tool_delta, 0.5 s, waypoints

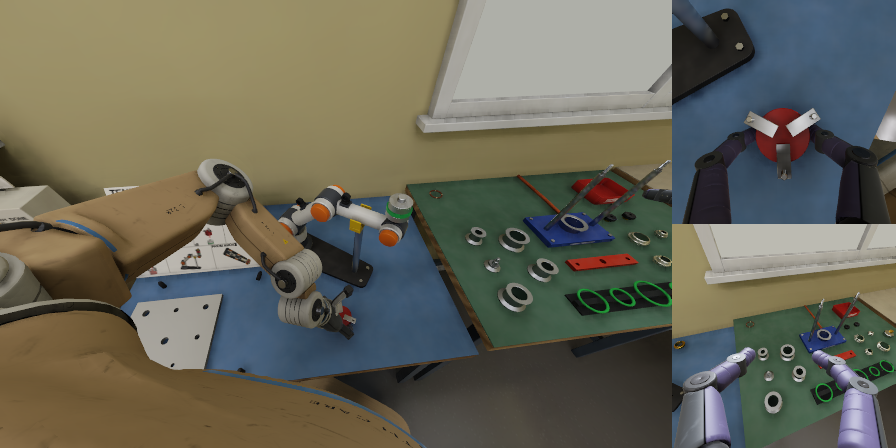R 519 216 248, 21 51 83, 97 0 -25, 66, tips 0 -42 146, 0 41 147. L 13 630 233, 34 91 25, 60 0 -80, 51, tips 0 33 146, 0 -35 146. Base. Head 24 47. Camera 663, 0 73 68, 100 0 0

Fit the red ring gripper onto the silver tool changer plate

R500500500500500500501t500499500i500500500 L526497451499500501485t500480494i500528492 B500500500
